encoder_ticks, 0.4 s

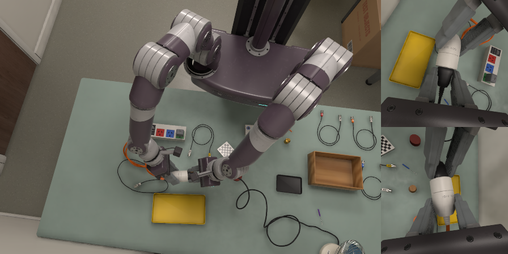R joints 18 26 35 94 64 40 -10, 471 -185 219, 24 53 -81, 84 31 45, 39. L joints -28 28 38 82 73 25 72, 452 -121 219, 14 -53 -83, -94 -34 6, 27. Torso joints 781. Base. Camera 579 -98 1175, -30 -8 -95, -25 97 0
2249,2348,2444,3115,2778,2501,1933,39,1730,2365,2480,2984,2883,2332,2869,27,781,0,0,2048

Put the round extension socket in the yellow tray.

2250,2349,2444,3114,2777,2504,1930,1,1735,2355,2491,2987,2892,2336,2854,18,781,0,0,2048
